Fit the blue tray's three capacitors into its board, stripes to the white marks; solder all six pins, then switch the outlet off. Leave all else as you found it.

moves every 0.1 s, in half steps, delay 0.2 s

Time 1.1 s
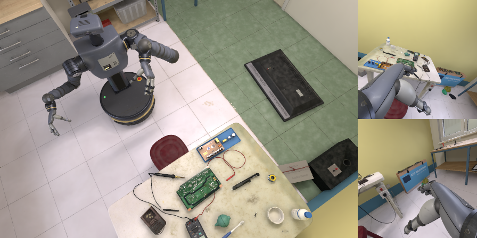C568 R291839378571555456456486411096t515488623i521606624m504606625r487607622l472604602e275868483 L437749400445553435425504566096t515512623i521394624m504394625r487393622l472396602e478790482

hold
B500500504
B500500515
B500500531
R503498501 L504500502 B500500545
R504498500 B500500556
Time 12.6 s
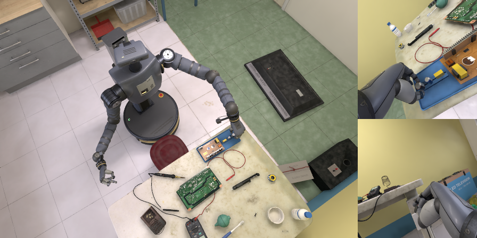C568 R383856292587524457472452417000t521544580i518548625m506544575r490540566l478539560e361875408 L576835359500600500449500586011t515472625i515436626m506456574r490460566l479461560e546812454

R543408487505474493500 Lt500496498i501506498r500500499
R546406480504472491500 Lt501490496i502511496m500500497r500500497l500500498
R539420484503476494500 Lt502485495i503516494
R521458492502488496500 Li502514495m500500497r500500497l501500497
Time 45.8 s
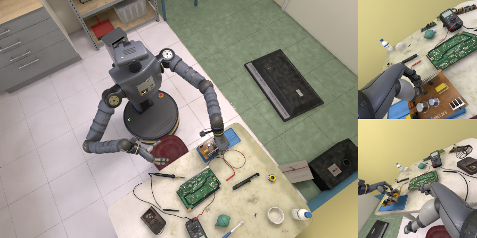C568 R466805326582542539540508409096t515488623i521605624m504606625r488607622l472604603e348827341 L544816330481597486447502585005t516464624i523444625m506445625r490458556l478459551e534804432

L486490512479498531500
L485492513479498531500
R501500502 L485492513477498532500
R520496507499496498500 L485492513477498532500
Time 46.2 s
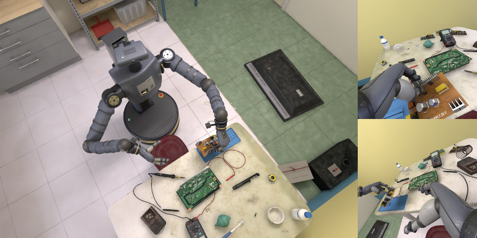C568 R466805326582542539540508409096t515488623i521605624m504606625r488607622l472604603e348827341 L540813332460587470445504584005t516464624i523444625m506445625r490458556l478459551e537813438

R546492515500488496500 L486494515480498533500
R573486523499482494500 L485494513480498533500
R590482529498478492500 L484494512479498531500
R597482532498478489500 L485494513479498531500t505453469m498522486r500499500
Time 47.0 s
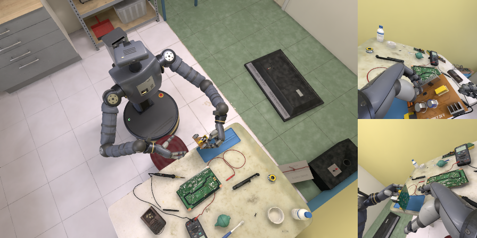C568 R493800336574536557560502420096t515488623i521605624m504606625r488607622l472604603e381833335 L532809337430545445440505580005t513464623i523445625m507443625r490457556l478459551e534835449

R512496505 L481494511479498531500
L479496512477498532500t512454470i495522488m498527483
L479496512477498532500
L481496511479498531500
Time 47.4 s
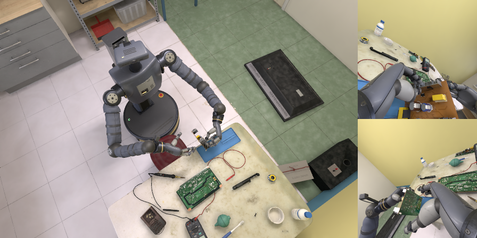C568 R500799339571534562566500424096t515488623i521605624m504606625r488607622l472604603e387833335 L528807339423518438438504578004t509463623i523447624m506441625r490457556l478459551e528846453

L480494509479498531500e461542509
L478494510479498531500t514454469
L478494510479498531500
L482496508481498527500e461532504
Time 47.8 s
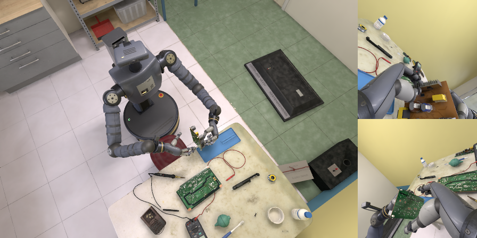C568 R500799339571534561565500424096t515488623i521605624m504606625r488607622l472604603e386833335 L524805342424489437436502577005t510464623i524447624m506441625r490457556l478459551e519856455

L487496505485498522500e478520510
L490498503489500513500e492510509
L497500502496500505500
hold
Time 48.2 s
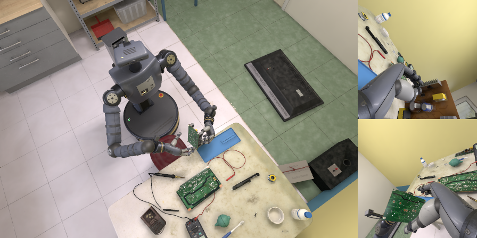C568 R500799339571534561565500424096t515488623i521605624m504606625r488607622l472604603e386833335 L520803343429467438435500576005t511463623i524446625m506441625r490457556l478459551e514861456

Lt514454469m498528482
hold
hold
hold
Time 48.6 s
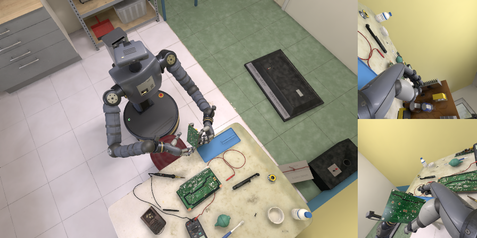C568 R500799339571534561565500424096t515488623i521605624m504606625r488607622l472604603e386833335 L520803343429466439435500576005t511464623i524446625m506442625r490457556l478459551e514861456

Lt515454468i494523487
hold
hold
hold
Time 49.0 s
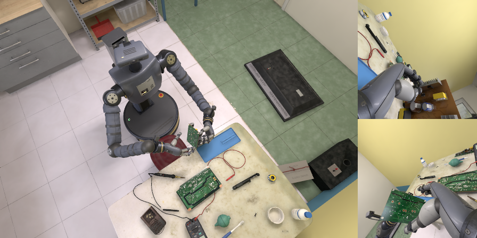C568 R500799339571534561565500424096t515488623i521605624m504606625r488607622l472604603e386833335 L520803343429466439435500576005t513463623i524445625m507442625r490457556l478459551e514861456

hold
hold
Lt512455469i493526486
hold
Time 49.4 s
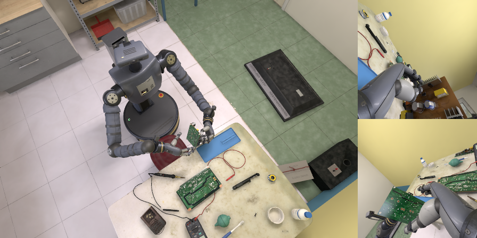C568 R500799339571534561565500424096t515488623i521605624m504606625r488607622l472604603e386833335 L520803343429466439435500576005t514463623i525444625m507442625r490457556l478459551e514861456

hold
hold
hold
hold
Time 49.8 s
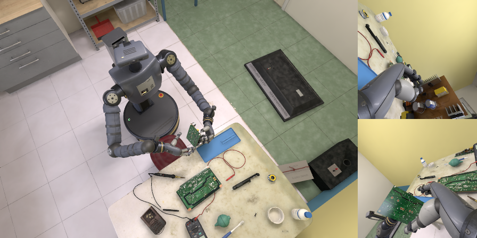C568 R500799339571534561565500424096t515488623i521605624m504606625r488607622l472604603e386833335 L520803343429466439435500576005t515463623i524444625m507442625r490457556l478459551e514861456

hold
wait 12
Lt512455470i493527485
hold
hold
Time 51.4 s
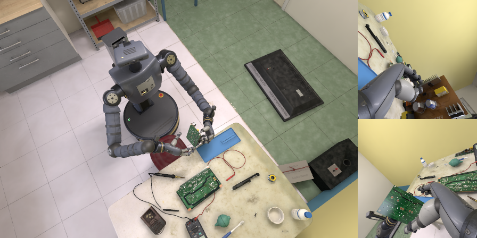C568 R500799339571534561565500424096t515488623i521605624m504606625r488607622l472604603e386833335 L520803343429466439435500576005t516463623i524444625m507443625r490457556l478459551e514861456

hold
hold
hold
hold
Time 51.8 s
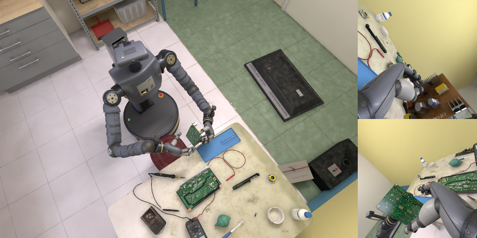C568 R500799339571534561565500424096t515488623i521605624m504606625r488607622l472604603e386833335 L520803343429466439435500576005t517464623i524444626m507444625r490457556l478459551e514861456

hold
hold
hold
hold
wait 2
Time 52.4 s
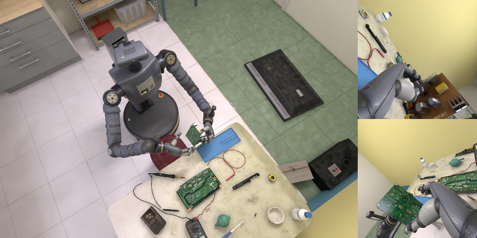C568 R500799339571534561565500424096t515488623i521605624m504606625r488607622l472604603e386833335 L520803343429466439435500576005t518464623i524443626m506444625r490457556l478459551e514861456

hold
hold
hold
Lt508455470i493528484m498524483
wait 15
Lt508455471m498524484
hold
hold
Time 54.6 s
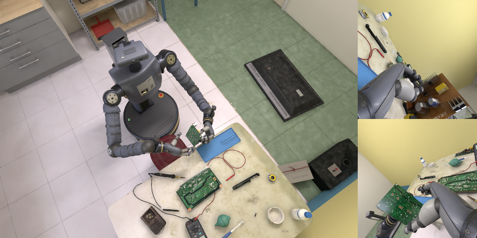C568 R500799339571534561565500424096t515488623i521605624m504606625r488607622l472604603e386833335 L520803343429466439435500576005t517464623i524444626m506444625r490457556l478459551e514861456

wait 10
Lt507455471
hold
hold
hold
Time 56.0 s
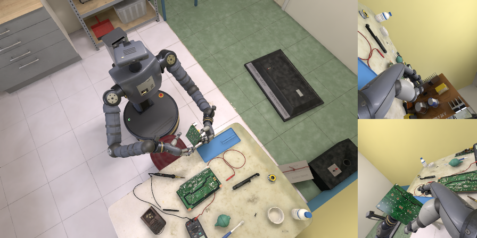C568 R500799339571534561565500424096t515488623i521605624m504606625r488607622l472604603e386833335 L520803343429466439435500576005t516464623i524444626m507444625r490457556l478459551e514861456

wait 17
R514510517501514495500
R527518535502524492500
R532516539503520494500
R530512529501512497500
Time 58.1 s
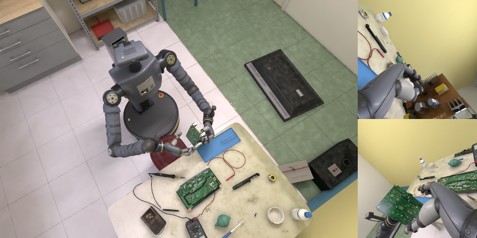C568 R502800341576532557560499420096t515488623i521605624m504606625r488607622l472604603e388837337 L520803343429466439435500576005t516464623i524444625m507444625r490457556l478459551e514861456

R527512519499504498500
R521508516 Lt506455472i493528484m498524485
R512504509
L498498501
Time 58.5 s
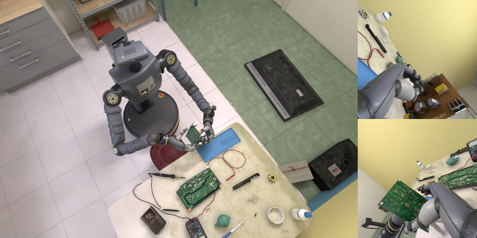C568 R509803346581530551554498416096t515488623i521605624m504606625r488607622l472604603e394840340 L520803343429466439435500576005t516464623i524444625m507444625r490457556l478459551e514861456

hold
Rt500509501i500496501m500495500r500495500l500497502
Rt500517501i500488501m500488500r500488500l500491505
Rt500516501i500488500m500488500r500489500
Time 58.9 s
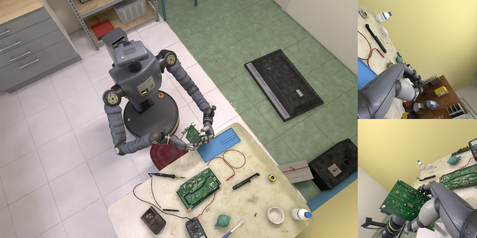C568 R510803347580530551554498416096t515488623i521605624m504606625r488607622l472604603e394840340 L520803343429466439435500576005t514464623i524445625m506443625r490457556l478459551e514861456

Rt500500501i500504499m500488500r500489500l501491504
Rt499504500i500503500m500499500r500499500l500498501 Lt509455471
Rt500528500i500489502m500495500r500498500
Rt502553493i499474502m500491500r500496501
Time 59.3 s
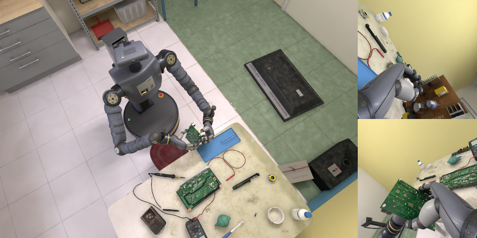C568 R510803347581530551554498416089t516494624i521601625m504595625r488597621l472593608e394840340 L520803343429466439435500576005t514464623i524445625m506444625r490457556l478459551e514861456

Rt504562485i499468500m500483499r500491501
Ri499468500m500482499r500489501
Rt503553487i499466500m500480499r501488501
hold
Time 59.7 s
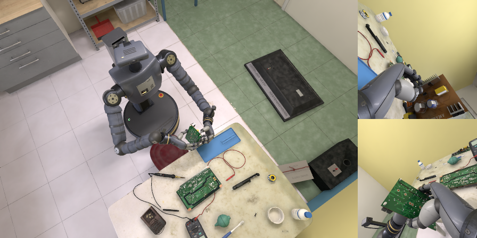C568 R510803347580530551554498416076t516507624i521599625m504597625r487600621l472594608e394840340 L520803343429466438434500576005t515464623i524445625m506444625r490457556l478459551e514861456

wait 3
Lt504474489i496515493m499513493
Lt501500500i500501500m500501500
Lt500501500i500499500m500499500
Rt501552487i500465500m501480498 Lt501502500i501497500m501498500
Lt501503499i500497499m500497499
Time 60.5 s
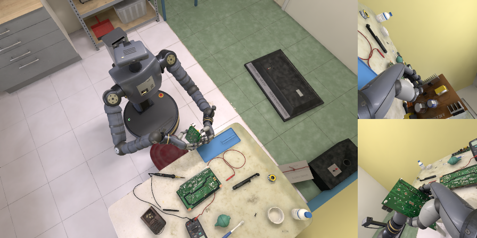C568 R510803347580530551554498416076t517507624i520599625m503597625r487600621l472594608e394840340 L520803343429466438434500575008t514466624i524443626m505443626r490457556l478459551e514861456

Lt501507500i500493500m500493500r500501502l500501501
Lt500510500i500487499m501487499r500502504l500501504
Lt500507501i500490500m501490500r500501503l500501503
Li500495500m501496500r500501506l501501505
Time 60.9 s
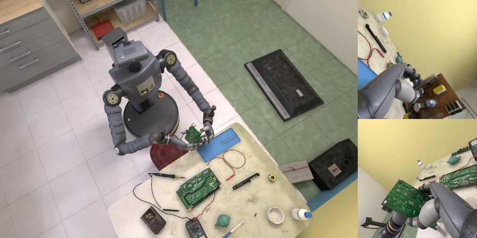C568 R510804347580530551554498416076t516507624i521599625m503597625r487600621l472594608e394840340 L520803343429466439435500576019t515471624i524437625m505437625r490458557l478459552e514860456

Ll501501504
Lr500501505l501501504
Lr500500502
Rt500552487m502480498 Lr500500502
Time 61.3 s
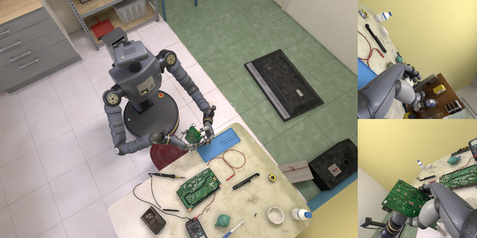C568 R510803347580530551554498416076t516507624i521599625m503597625r487600621l472594608e394840340 L520803343429466439435500576032t515476624i524429625m506430625r490459564l478461558e514860456

L500500500l500500501
L509504508
L527512523
L541518534
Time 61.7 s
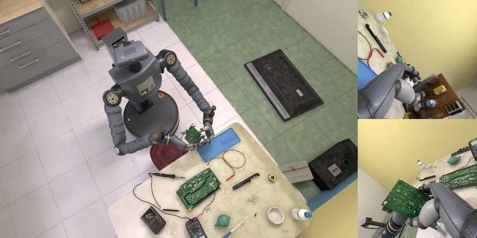C568 R510803347580530551554498416076t515507624i521599625m504597625r487601621l472594607e394840340 L521803344429466439435500576032t515476624i524430625m507430625r490460566l478461560e514861457

L545520539501500497500
L543516535504496491500t500508500i499492500m500491500
L542510529509494483500t500510500i499490500m500490500
R508500498495502507500 L539502524510492478500
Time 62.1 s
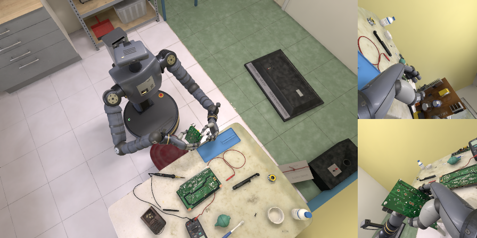C568 R510803347580530551554498416076t514507624i521599625m504597625r488601621l472594607e394840340 L530807351429469437434501575035t515478624i524428625m507428625r490460566l478461560e516861463

R523502491489502520500 L536498518512488472500
R535502489482502529500 L535498517514486469500
R538504490479502531500 L535498517514488469500
R537504488478502534500 L534496515514488469500
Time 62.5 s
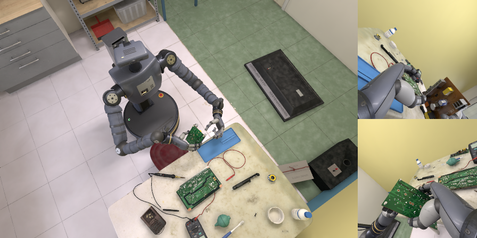C568 R514805345576544547553499415076t514507624i521599625m504597625r488601621l472594607e400834338 L538808356430489429429508570051t515486624i523420625m507420625r490460566l478461560e524856469

R537504488478502534500t503552487i498465500r501487502 L534494515514486469500
R538504490479502531500 L532496516514486469500
R538506490479502531500 L532498516514488469500
R538504490480502533500 L531498514515488470500
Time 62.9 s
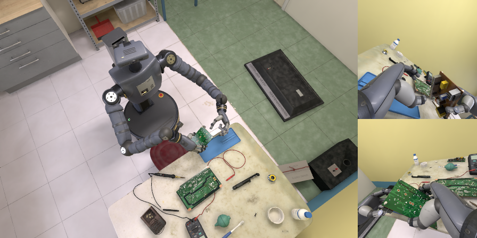C568 R522807342563568537553498415076t515507624i520599625m504597625r488601621l472594607e412822336 L546809359438513423425518564051t515486624i523420625m507420625r490460566l478461560e531850474

R538504490480502533500 L531496514515488470500
R538506490479502531500e557434515 L531498514516486468500
R540506489477502532500e557436523 L531498514516486468500
R538510490479502531500 L531498514514488469500
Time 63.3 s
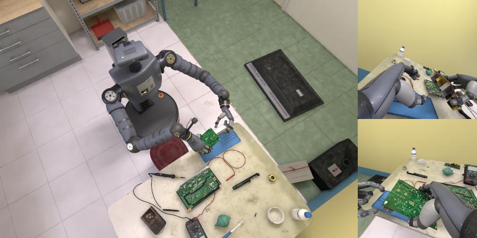C568 R530809340544586525552498415076t515507624i520599625m504597625r488601621l472594607e425808338 L554809362451536420424528559051t515486624i523420625m507420625r490460566l478461560e537844478

R534518494479502531500 L531498514514488469500
R528530496480504530500 L530498513514488469500
R517542497479502528500 L530498513514488469500
R511556498481502527500 L530500513514486469500
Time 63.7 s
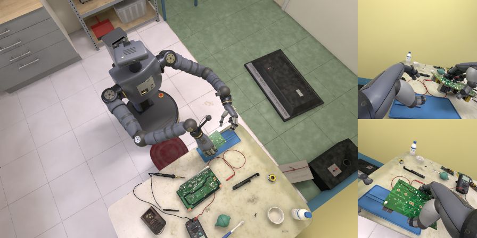C568 R536814337522597510552497414076t515507624i520599625m504597625r488601621l472594607e438799346 L562810365469554422427540556051t515486624i523420625m507420625r490460566l478461560e540839481

R506566503481502527500 L530500513514486469500
R504554502486502520500e521498520 L522498510512490477500
R501524502493500508500
R497502499t504552487r500488502 L500498500
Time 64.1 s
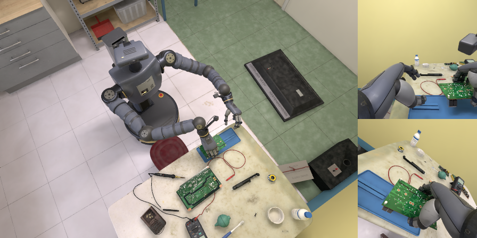C568 R538827337503600496551495414076t515507624i520599625m504597625r488601621l472594607e444798352 L569810368489566426432549554051t515486624i523420625m507420625r490460566l478461560e542835482

R498498501500500500500 L499500498500500500500
L500500500
hold
hold
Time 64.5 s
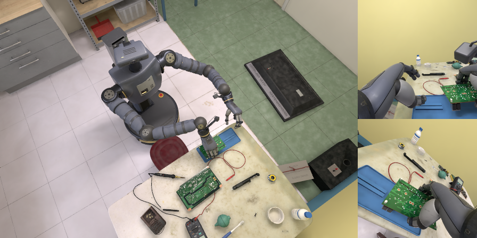C568 R537828337502600496552495414076t516507624i520599625m504597625r487600622l472594607e444798352 L569810367490567426432549554051t515486624i523420625m507420625r490460566l478461560e542835482

hold
R498496501 L497500499
hold
hold
hold
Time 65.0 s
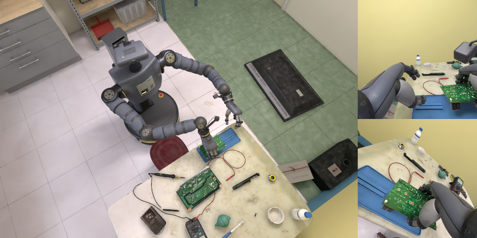C568 R537827337503600496552495414076t516507624i520599625m504597625r487600622l472594607e444798352 L569810367490567426432549554051t515486624i523420625m507420625r490460566l478461560e542835482

R501516502494504494500t501551487i500464500r501489501
R500532504491506489500
R501538506492506491500
R500532504493506492500
R500524504
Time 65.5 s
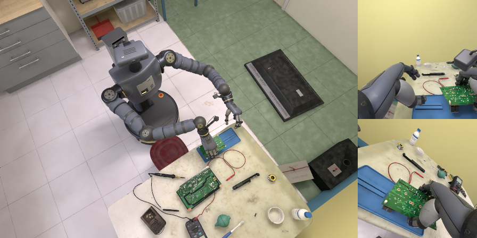C568 R538832337507599492549489413076t516507624i521599625m504597625r487600622l472594607e443802351 L569810367490567426432549554051t515486624i523420625m507420625r490460566l478461560e542835482

R500518500
hold
R500502500
hold
